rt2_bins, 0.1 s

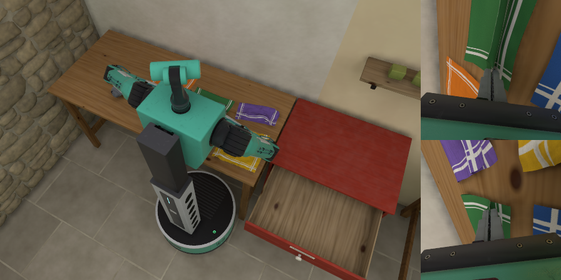R 477 35 827, 70 4 -71, -71 -4 -70, 2. L 473 280 829, 71 3 -70, -70 -5 -71, 2. Base. Camera -536 -533 2385, 43 29 -85, 51 -86 -4

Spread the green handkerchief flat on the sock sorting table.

0 128 129 127 128 128 128 255 129 129 127 128 128 128 243 128 128 128
